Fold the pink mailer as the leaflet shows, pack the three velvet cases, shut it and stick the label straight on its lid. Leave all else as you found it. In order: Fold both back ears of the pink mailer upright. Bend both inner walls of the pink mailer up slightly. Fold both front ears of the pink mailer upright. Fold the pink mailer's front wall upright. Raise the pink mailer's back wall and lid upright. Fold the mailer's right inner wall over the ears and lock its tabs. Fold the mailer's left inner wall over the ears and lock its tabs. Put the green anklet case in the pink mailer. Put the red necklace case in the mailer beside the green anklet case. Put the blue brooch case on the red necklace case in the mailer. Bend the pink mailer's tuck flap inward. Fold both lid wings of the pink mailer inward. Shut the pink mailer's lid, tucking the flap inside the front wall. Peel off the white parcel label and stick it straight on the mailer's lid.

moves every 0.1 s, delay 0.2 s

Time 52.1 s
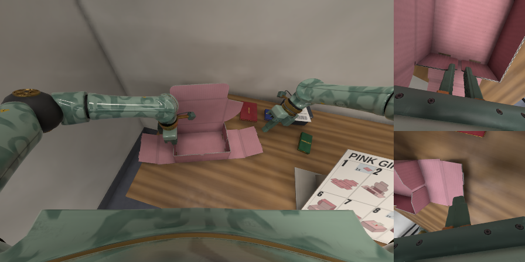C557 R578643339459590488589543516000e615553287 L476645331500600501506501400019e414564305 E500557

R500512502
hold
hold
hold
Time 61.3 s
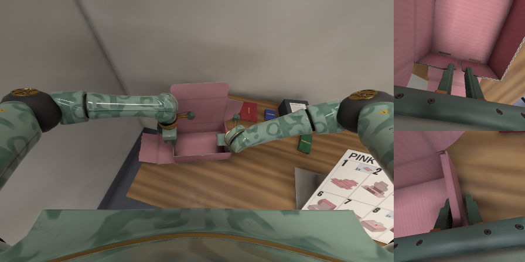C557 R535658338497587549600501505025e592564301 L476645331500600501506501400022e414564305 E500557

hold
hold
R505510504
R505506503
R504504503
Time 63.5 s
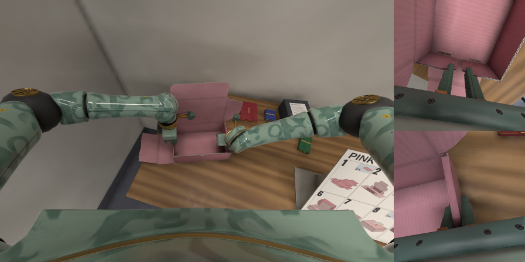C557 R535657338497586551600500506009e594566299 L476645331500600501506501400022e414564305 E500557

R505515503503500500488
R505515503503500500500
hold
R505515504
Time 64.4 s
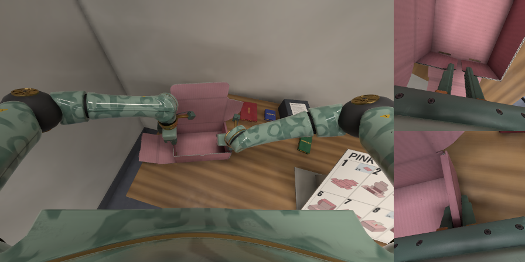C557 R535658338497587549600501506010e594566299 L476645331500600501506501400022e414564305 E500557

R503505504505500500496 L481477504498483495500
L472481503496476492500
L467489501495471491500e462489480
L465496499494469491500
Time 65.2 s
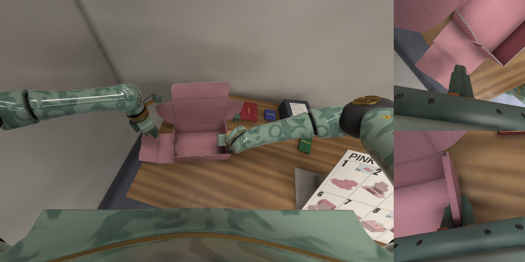C557 R535657338497586550600501505009e594566298 L456636331518598497560487421000e391557293 E500557

L466511500495469491500
L467514500495470490500
L470517500496470490500
L477520500496472492500
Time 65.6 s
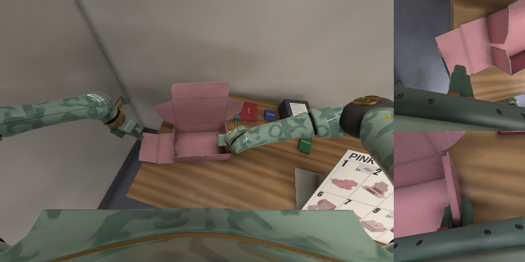C557 R535657338496586550600501506009e594566298 L440639330532595503587472459000e379558280 E500557

L485523500496476493500
L494521500498485496500
L498515501499494499500
L500508501
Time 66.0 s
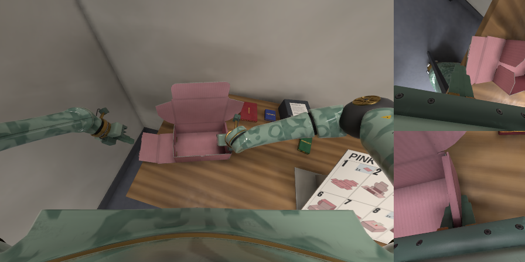C557 R536657338497586550600501506009e594566298 L430648330541590512591459500000e374560272 E500557

hold
L501501500
hold
hold
hold
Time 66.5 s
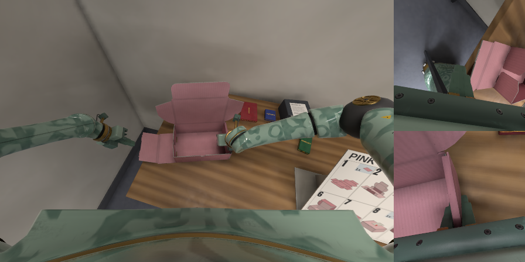C557 R535657338496586550600501506009e594566298 L429652330541590514590458505000e375562272 E500557

L501499500
hold
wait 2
L502514503500501500500
L504527506
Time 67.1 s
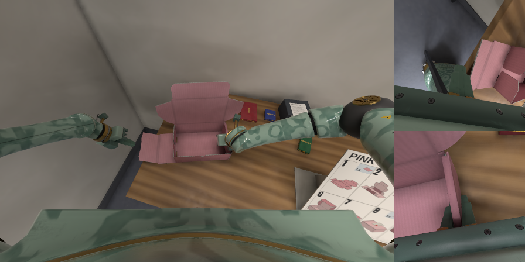C557 R535657338496586550600501506009e594566298 L429652330541590514591458505000e375562272 E500557

L509522505e511512511
L514510502e508505510
L521503502
L526498502
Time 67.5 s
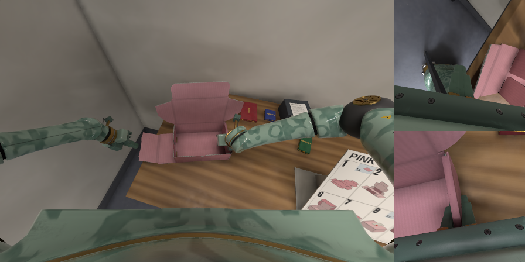C557 R536657337497586550600501506009e595566298 L431660331542590513590458504000e379567275 E500557

L526489503
R502506502503500500500 L526481503
R501506502 L521475503
L516469503500500501515
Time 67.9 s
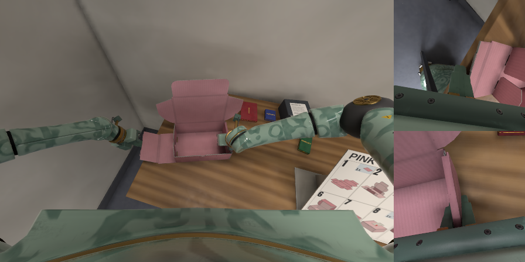C557 R536657338497586550600500506009e595566298 L441658332541590514591458504000e381567279 E500557

L514468503499500504500
L514468503499500509526
L515469503501500514500
L518472503503499517518
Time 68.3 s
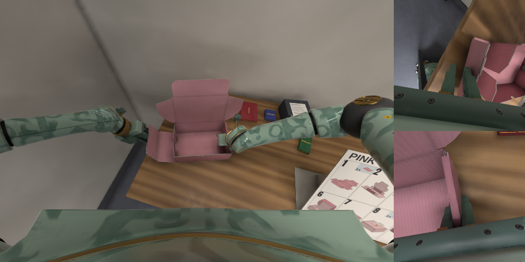C557 R536657338496586550600501506009e595566298 L449646333539591513592460505015e381562282 E500557

L522476504508498518500
L527479504514497518500e529491530
L535486504517498515500e538498532
L540495504517499512500e545506531
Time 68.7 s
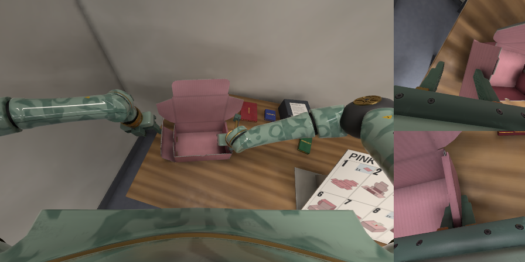C557 R536657338496586550600501506009e595566298 L457633334516597520598483504058e388556291 E500557

L535506503517499508500
L527515502517499503500
L518522500510500501500
L511523500
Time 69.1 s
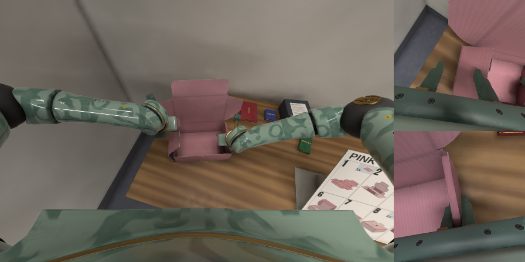C557 R536657338497586550600501506009e594566298 L472630335498589546600500505058e405558303 E500557

L505516500500501500500
L501507500
hold
hold
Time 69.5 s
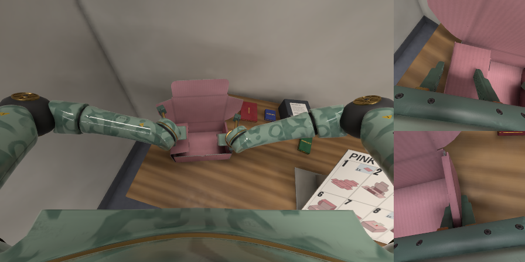C557 R536657338497586550600501506009e594566298 L477638335497584554600500505058e411566303 E500557

L503509500
L505516501500500500503
L506514501
L506508501499500501492
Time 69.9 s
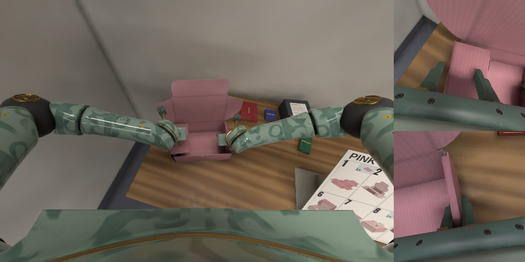C557 R536657338497586550600501506009e594566298 L478640335498584554600500505058e412567303 E500557

L506504501
L506503501500500500494
L502508501e505502500
L499514501500500500496e503504499
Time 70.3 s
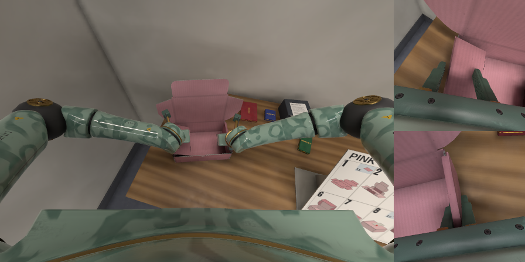C557 R536657338497586550600501506009e594566298 L480644336497584554600500505053e415570303 E500557

L498518500e502507497
L496519500499500500491
L495517501
L495516500500500500487
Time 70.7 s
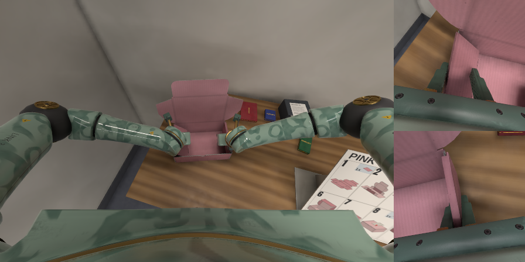C557 R536658338497586550600501506009e594566298 L480650336497584554600500505037e417572302 E500557

L494511501
L495511500499500499490
L495510500499500500491
L496509500499500500481
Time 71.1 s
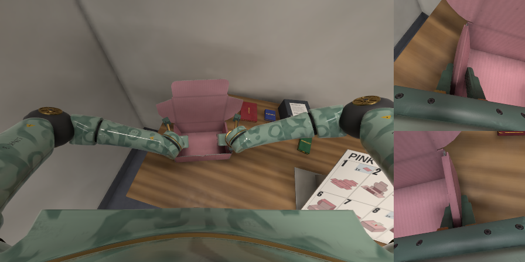C557 R536658338497586550600501506009e594566298 L478655336497584554600500505024e416575301 E500557

L497507501
L499507501
hold
hold
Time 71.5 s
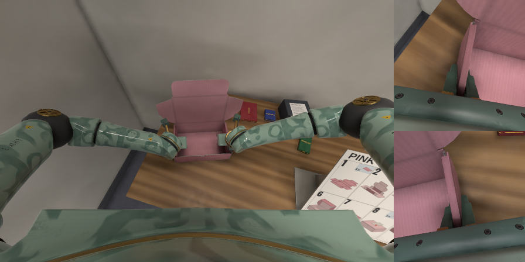C557 R536658338497586550600501505009e594566298 L476656336497584554600500505010e415575301 E500557

L500507501500500499500
hold
hold
hold
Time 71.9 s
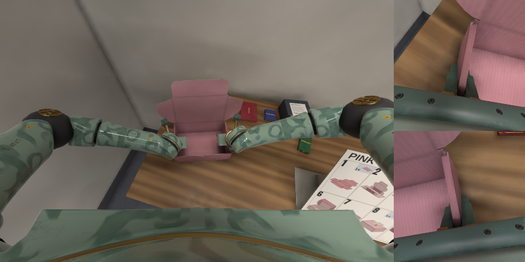C557 R536658338497586550600501505009e594566298 L476656336496584554600501505009e416575301 E500557

hold
hold
hold
L499508501
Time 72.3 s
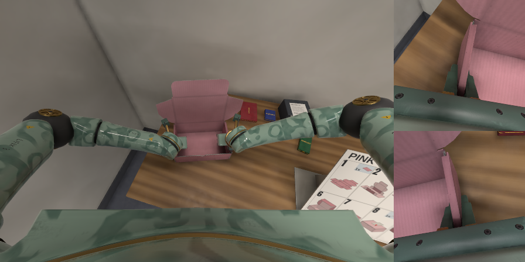C557 R536658338497586550600501505009e594566298 L476656336496584554600501505009e416575301 E500557

L498510501
L497511501
L497512501500500498514
L496513501
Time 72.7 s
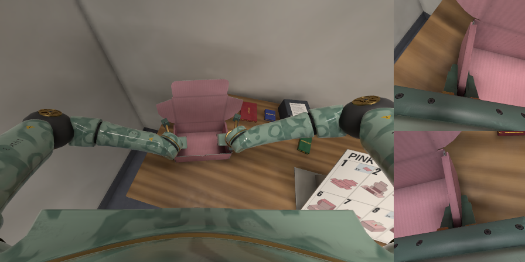C557 R536658338497586550600501505009e594566298 L476657336496584554600501505009e415575301 E500557

L496511501501500499487
L495510502
L493511502
L494512502
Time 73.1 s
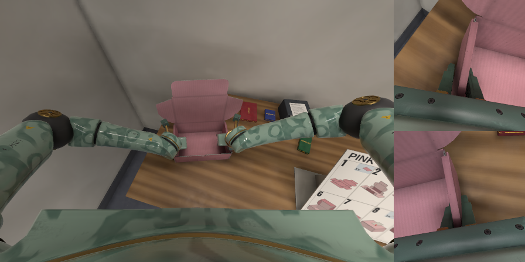C557 R535658338497586550600501506009e594566298 L476658336498585552600499505014e415575300 E500557

L493513502
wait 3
L494514502
L494515502
L494516502
L494517502
hold
hold
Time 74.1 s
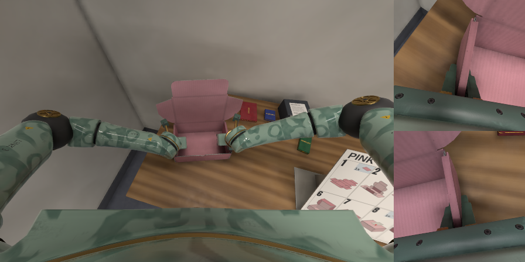C557 R536658338497586550600501505009e594566299 L476658336499585552600498505013e415576300 E500557

hold
L495512502e503505499
L495508502e502503500
L495506501
L495504501
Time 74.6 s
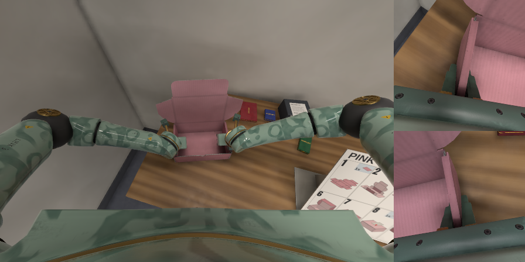C557 R536657338497586550600501505009e594566298 L476658335499586551600499505013e415575301 E500557

hold
L496504502504500502493
L496504502504500502494
L496504502504500501495
L496504502504500501495
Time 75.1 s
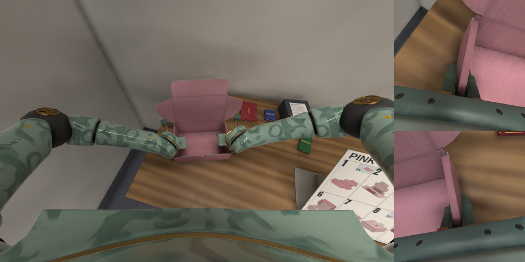C557 R536657338497586550600501506009e594566298 L476657335498586551600499505011e415574301 E500557

L496504502504500501495
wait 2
L496503502
L496501502
hold
L497501502
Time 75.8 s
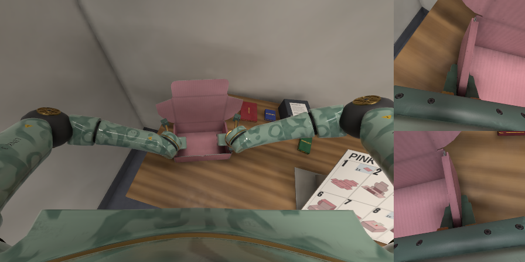C557 R535657338497586550600501506009e594566298 L476657335497586551600500505010e415574301 E500557

hold
L497501502
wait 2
L497504503
L497507503
L497510503
L497512503
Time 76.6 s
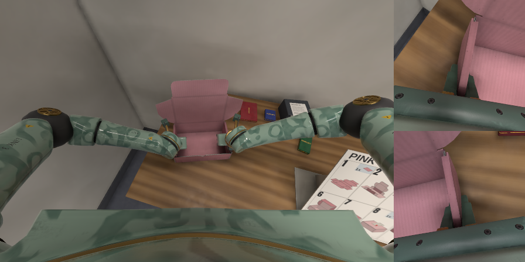C557 R535657338497586550600501506009e594566298 L476658335497586551600501505009e415574301 E500557

L497513503
L497514503
hold
L497514503503500499514
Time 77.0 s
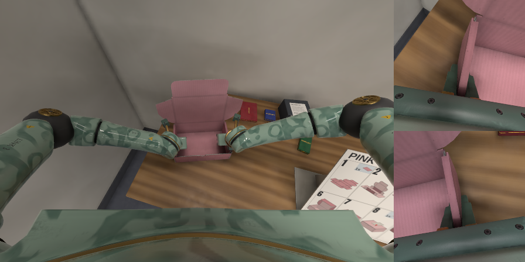C557 R536657338497586550600501506009e594566299 L476658336496586551600501505009e416575301 E500557

hold
L496514503503500499497
L496514504
hold
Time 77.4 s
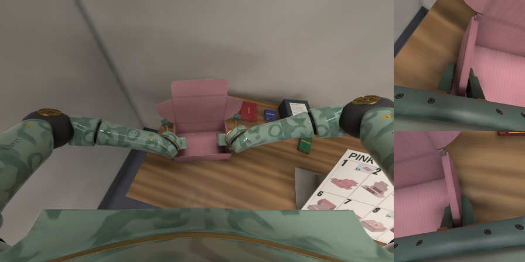C557 R536657338497586550600501506009e594566299 L476658335497586550600500505023e415575301 E500557

hold
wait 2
R501501502503500500513 L495504504505500500511
R501496502503500500527 L495495503505500501525e496498499
R502488501 L496487502
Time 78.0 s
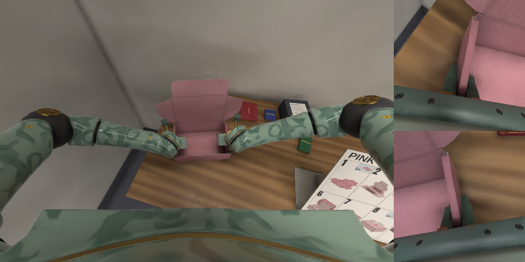C557 R535657338497586550600501506009e594566299 L476658335498586550600500505011e415575301 E500557

R500481499e506489501 L499480499
R500473495e507483502 L501472495
R501467492e511481500 L500467493
R506465491e515479498 L499471492
